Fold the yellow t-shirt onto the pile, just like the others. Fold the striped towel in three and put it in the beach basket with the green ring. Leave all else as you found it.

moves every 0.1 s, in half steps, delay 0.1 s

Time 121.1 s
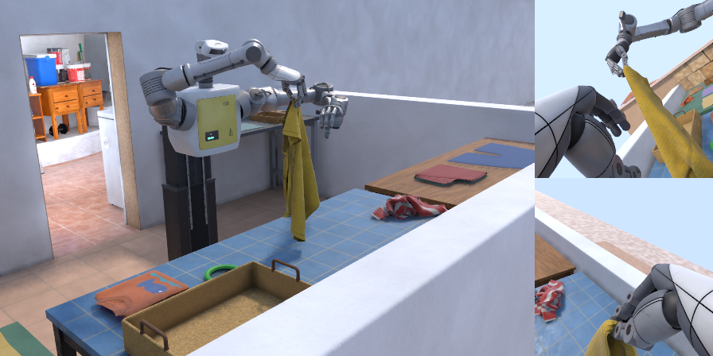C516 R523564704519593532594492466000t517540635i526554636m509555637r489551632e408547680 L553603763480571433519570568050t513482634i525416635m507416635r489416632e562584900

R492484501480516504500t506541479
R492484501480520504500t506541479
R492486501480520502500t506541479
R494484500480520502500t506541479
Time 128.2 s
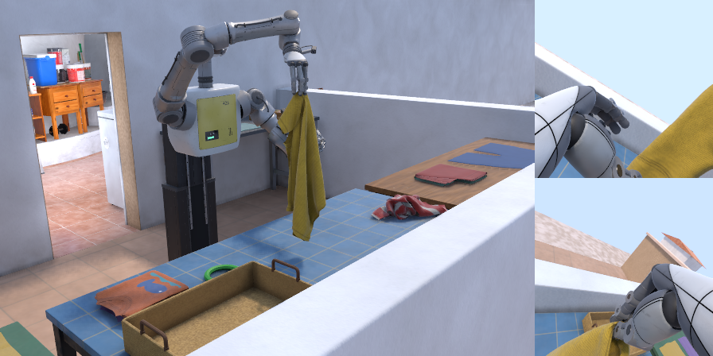C516 R527555694503596474512474404000t517541635i526554636m509555637r489551632e438515710 L534613738482536409403511523060t512487634i525412635m507411635r489411632e538658851

R499498498t505540479 L489502491500490513500
R496498499499502498500t505540479 L495500497499496504500
Rt505540479
Rt505540479
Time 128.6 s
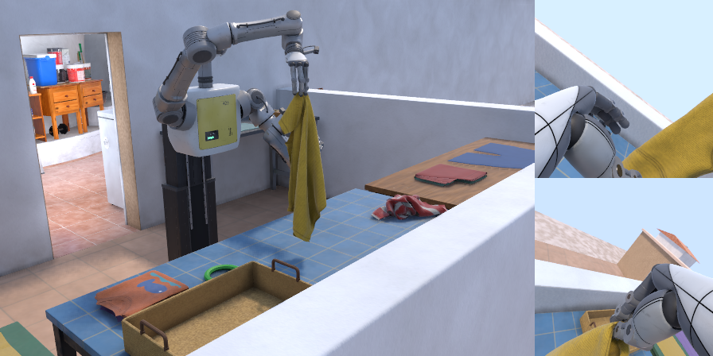C516 R528555693502596474507473404000t517541635i526554636m509555637r489551632e440516711 L532614736485534407401500516060t512487634i525412635m507411635r489411632e533662843

R499498503t505540479
Rt505540479
Rt505540479
R498498501t505540479
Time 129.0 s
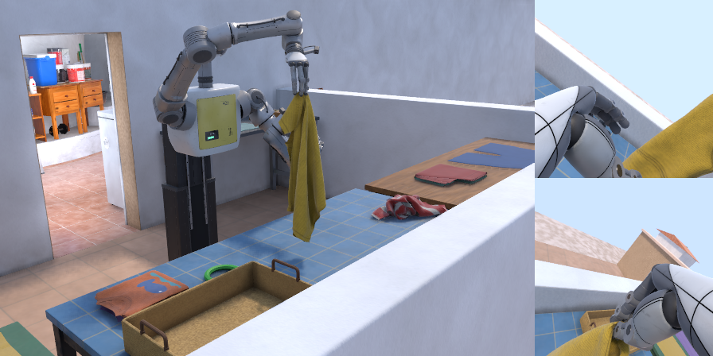C516 R528555693502596473507473404000t517541635i526554636m509555637r489551632e440516711 L532614736485534407401500516060t512487634i525412635m507411635r489411632e533662843

R498498501t505540479
Rt505540479
Rt505540479
Rt505540479
Rt505540479
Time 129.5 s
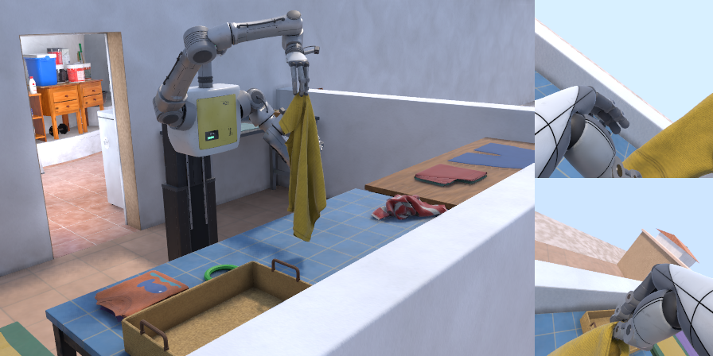C516 R528555693502596473507473404000t517541635i526554636m509555637r489551632e440516711 L532614736485534407401500516060t512487634i525412635m507411635r489411632e533661843

Rt505540479
Rt505540479
Rt505540479
Rt505540479
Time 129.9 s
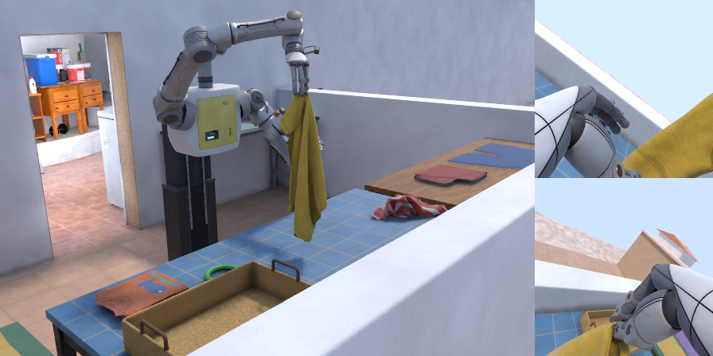C516 R528555693502596473507473404000t517541635i526554636m509555637r489551632e440516711 L532614736485534407401500516060t512487634i525412635m507411635r489411632e533661843

Rt505540479
Rt505540479
Rt505540479
Rt505540479
Rt505540479
Rt505540479
Rt505540479
Rt505540479
Rt505540479 L496498499
Rt505540479 L486502494497492499500e487506485
Rt505540479 L471510488493480498500e459522465
Rt505540479 L459514484491472497500e436532453
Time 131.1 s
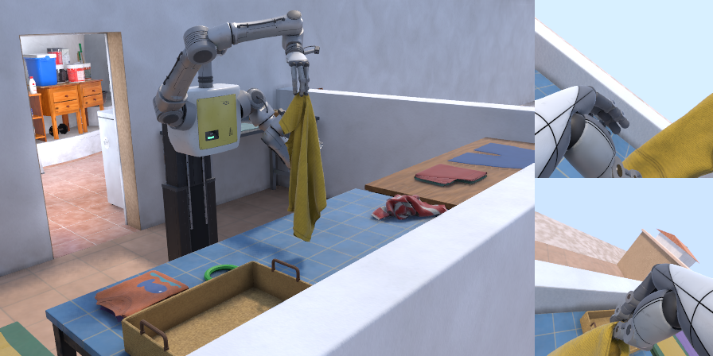C516 R528555693502596473507473404000t517541635i526554636m509555637r489551632e440516711 L530614735489533406401501512060t512487634i525412635m507411635r489411632e532662842

Rt505540479 L456514481489470497500e431530451
Rt505540479 L456514481489470497500e447518454
Rt505540479 L458514480489470497500e466504454
Rt505540479 L460514481489470497500e468500454
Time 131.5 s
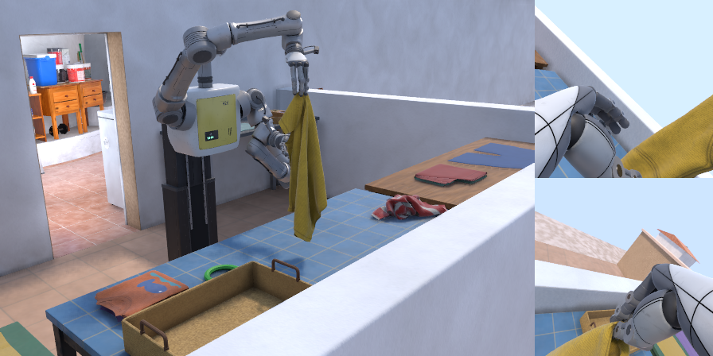C516 R528555693502596473507473404000t517541635i526554636m509555637r489551632e440516711 L523617731511525404401503489060t512487634i525412635m507411635r489411632e519668832

Rt505540479 L460514481489470497500e455504453
Rt505540479 L458514480489472497500e447506454
Rt505540479 L458514480489472497500e445504455
Rt505540479 L460514481489470497500e445500455
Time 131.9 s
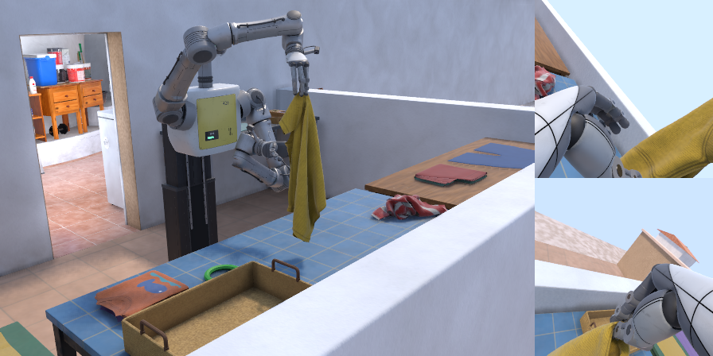C516 R528555693502596473507473404000t517541635i526554636m509555637r489551632e440516711 L515620727533516407406503467060t512487634i525412635m507411635r489411632e509669822

Rt505540479 L460514481489470497500e457492451
Rt505540479 L460514479489472497500e472482446
Rt505540479 L462514481491472497500e480474444
Rt505540479 L473508488493480498500e486480458
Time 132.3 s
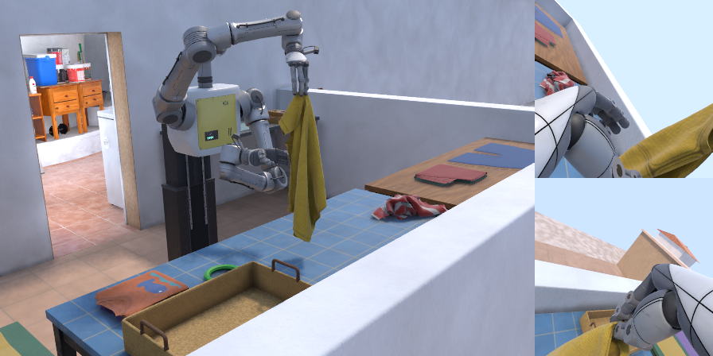C516 R528555693502596474507473404000t517541635i526554636m509555637r489551632e440516711 L507623723553507416415501447060t512487634i525412635m507411635r489411632e499667811

Rt505540479 L488502495e496490480
Rt505540479
Rt505540479
Rt505540479
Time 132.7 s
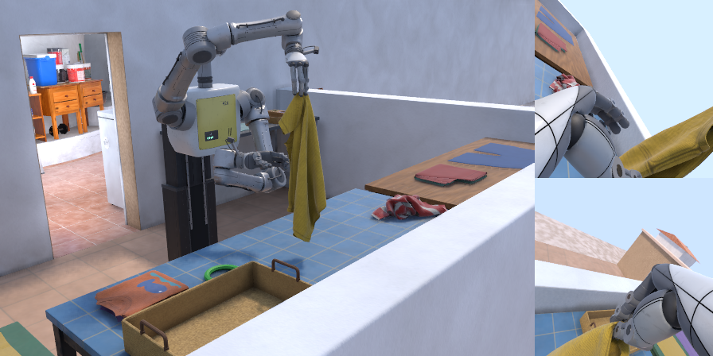C516 R528555693502596474507473404000t517541635i526554636m509555637r489551632e440516711 L505624722559505419419500441060t512487634i525412635m507411635r489411632e498664806

Rt505540479 L499500503500500500500
Rt505540479
Rt505540479 L499498503
Rt505540479
Rt505540479
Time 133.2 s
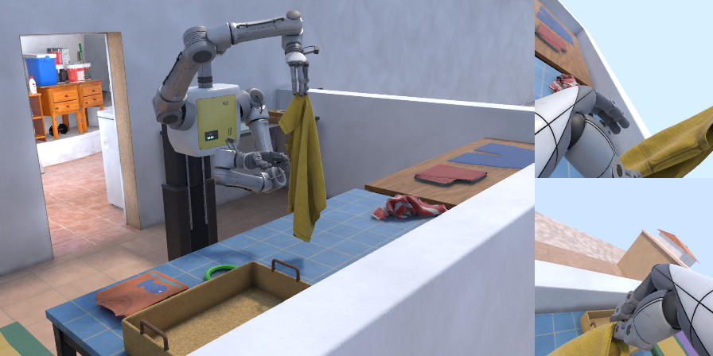C516 R528555693502596474507473404000t517541635i526554636m509555637r489551632e440516711 L505624722559505419419500441060t512487634i525412635m507411635r489411632e498664806

Rt505540479
Rt505540479
Rt505540479
Rt505540479 L503500497t500497500i500502500m500502500r500502500
Rt505540479 L522502476t501495500i500505500m500505500r500505500e530480482
Rt505540479 L538506454t500499500i500501500m500501500e557460467
Rt505540479 L547506443t501489499i500505500m500502500e562450463
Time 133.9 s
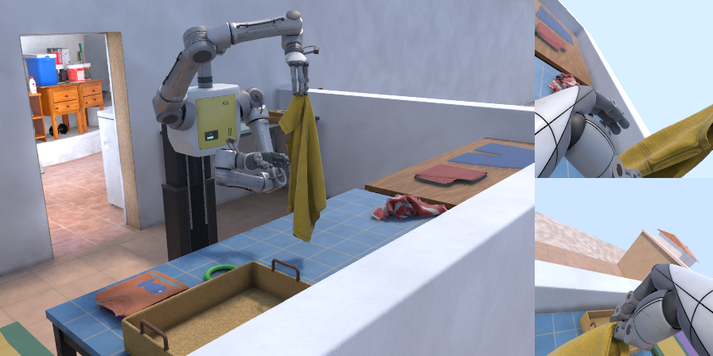C516 R528555693502596473507473404000t517541635i526554636m509555637r489551632e440516711 L507624719559505419419500441055t513485634i525414635m507413635r489413632e500663805

Rt505540479 L543506446t500499500i500502500e552454466
Rt505540479 L533502460t500494500i500504500m500502500e532468477
Rt505540479 L522500472t499503500i500499500e514482485
Rt505540479 L518498477i500499500
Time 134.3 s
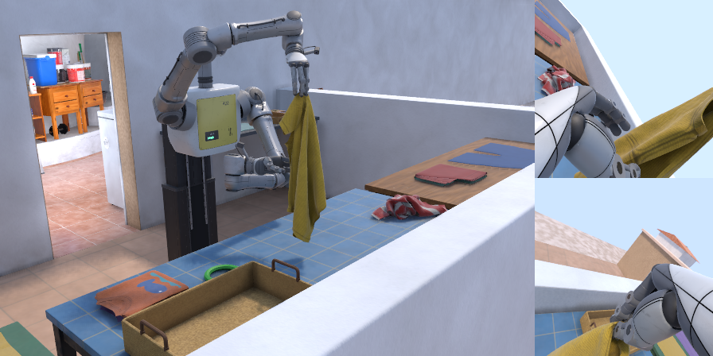C516 R528556693502596474507473404000t517541635i526554636m509555637r489551632e440516711 L515626709559505419419500441048t514480634i525417635m507415635r489416632e510654798

Rt505540479 L518500477
Rt505540479 L517500475
Rt505540479 L516500478
Rt505540479 L511500488
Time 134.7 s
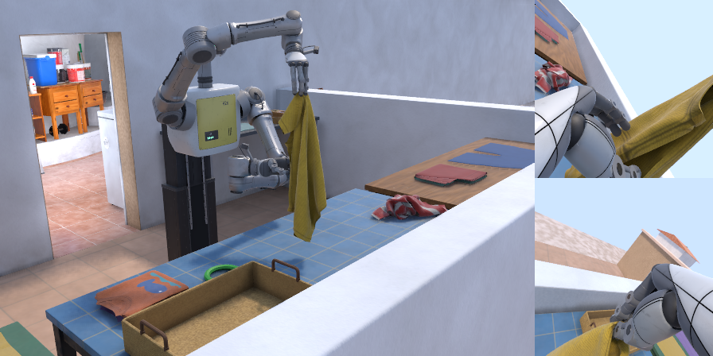C516 R528555693502596473507473404000t517541635i526554636m509555637r489551632e440516711 L520626702559505419419500441050t513482634i525416635m507416635r489416632e511652795

Rt505540479
Rt505540479
Rt505540479
Rt505540479
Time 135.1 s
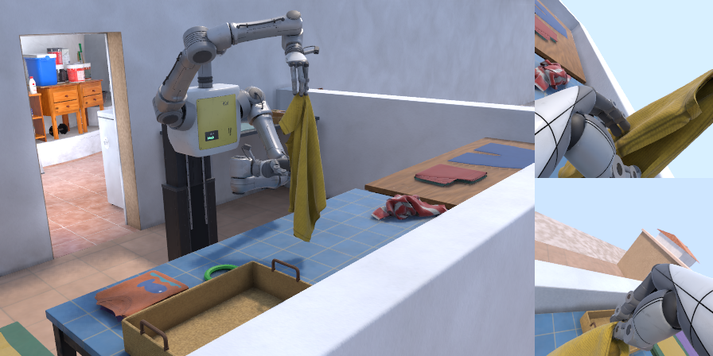C516 R528555693502596474507473404000t517541635i526554636m509555637r489551632e440516711 L522627700559506419419500441050t513482634i525416635m507416635r489416632e511651795

Rt505540479
Rt505540479 L499498504
Rt505540479
Rt505540479
Rt505540479
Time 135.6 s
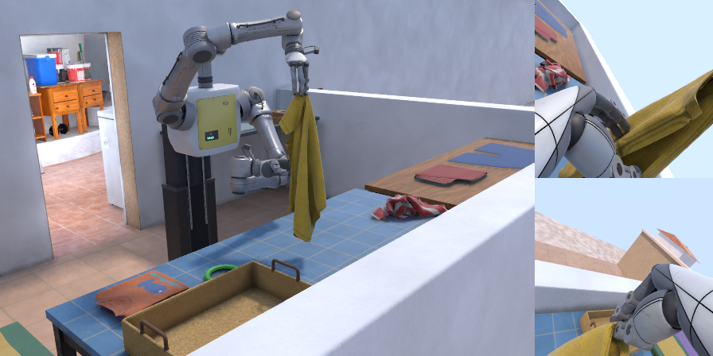C516 R528555693502596474507473404000t517541635i526554636m509555637r489551632e440516711 L522627700558505419419500441050t513482634i525416635m507416635r489416632e511651795

Rt505540479 L501498502
Rt505540479 Lr500501500
Rt505540479 Lt500497500i500504500m500503500r500504500
Rt505540479 Lt501496500i500505500m500504500r500505500
Rt505540479 Li500505500m500504500r500505500
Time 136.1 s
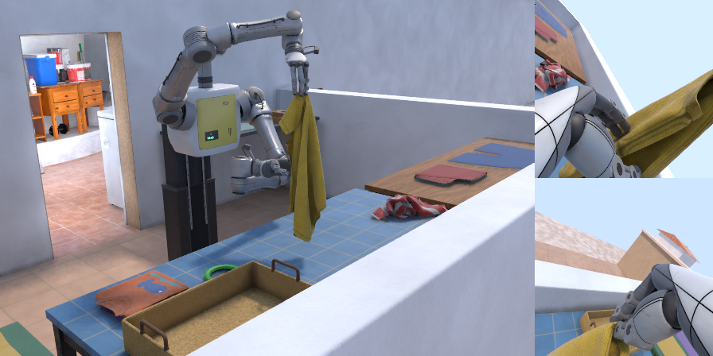C516 R528555693502596474507473404000t517541635i526554636m509555637r489551632e440516711 L522627700558506419419500441047t513481634i525418635m507417635r489418632e511651795

Rt505540479 Lt501496500i500505500m500504500r500506500
Rt505540479 Li500505500m500504500r500506500
Rt505540479 Lt500497500i500505500m500504500r500506500
Rt505540479 Lt500497500i500505500m500504500r500506500
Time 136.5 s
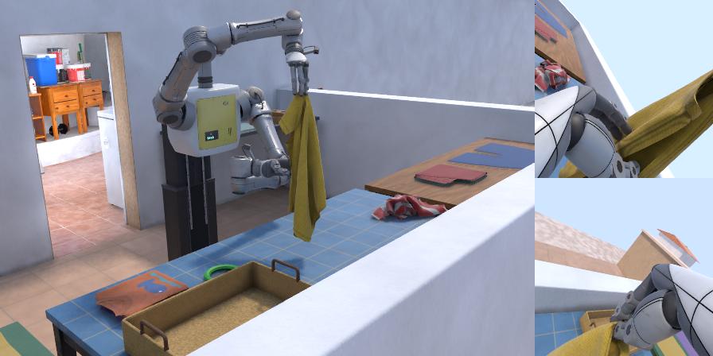C516 R528555693502596474507473404000t517541635i526554636m509555637r489551632e440516711 L522627700558505419419500441037t514477634i525425635m507423635r489425632e511651795

Rt505540479 Lt500497500i500505500m500504500r500506500
Rt505540479 Lt500497500i500505500m500504500r500506500
Rt505540479 Lt500497500i500505500m500504500r500506500
Rt505540479 Lt501497500i500505500m500504500r500506500
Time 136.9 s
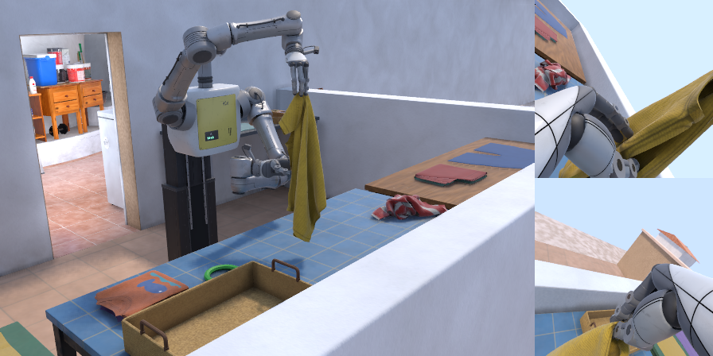C516 R528555693502596474507473404000t517541635i526554636m509555637r489551632e440516711 L522627700558505419419500441028t515473634i525431635m507428635r489433632e511651795

Rt505540479 Lt501496501i500505500m500504501r500506500
Rt505540479 Li500505500m500504501r500506500
Rt505540479 Lt501496500i500506500m500505500r500506500
Rt505540479 Lt501494500i500506500m500506500r500506500
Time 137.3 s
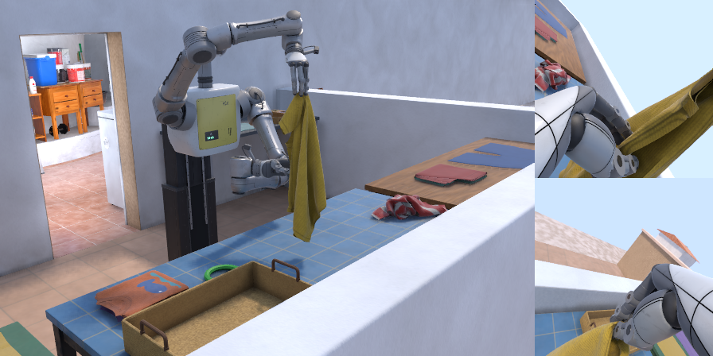C516 R528555693502596474507473404000t517541635i526554636m509555637r489551632e440516711 L522627700558505419419500441018t515469635i525437636m507433636r489440632e511651795

Rt505540479 Lt501494500i500506500m500506500r500506499
Rt505540479 Lt501495500i500506500m500506500r500506499
Rt505540479 Lt501495500i500506499m500506499
Rt505540479 Lt501495500i500506499m500506500
